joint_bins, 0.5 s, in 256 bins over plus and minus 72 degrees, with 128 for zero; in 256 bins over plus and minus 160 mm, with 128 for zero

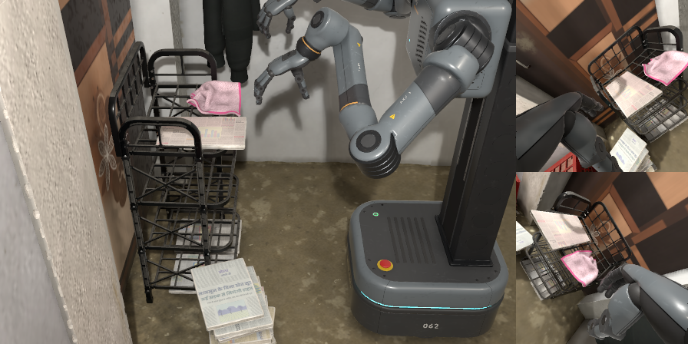R joints -2 58 5 135 45 -86 14, 483 -353 801, 1 -26 -97, 96 26 -6, 50, tips 17 13 124, 26 79 125, 6 80 125, -15 79 121. L joints 39 42 -50 138 26 -106 74, 465 57 801, 0 0 -100, -100 0 0, 96, tips 17 13 122, 29 -106 123, 6 -107 125, -18 -107 121. Torso joints 456. Camera 468 1401 1544, 4 -80 -59, -100 -4 -1

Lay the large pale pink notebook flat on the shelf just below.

132 136 102 124 111 140 109 116 128 132 128 127 124 128 128 122 128 128 126 128 128 128 128 128 128 128 128 255 128 128 128 128 128 128 128 128 128 128 128 128 128
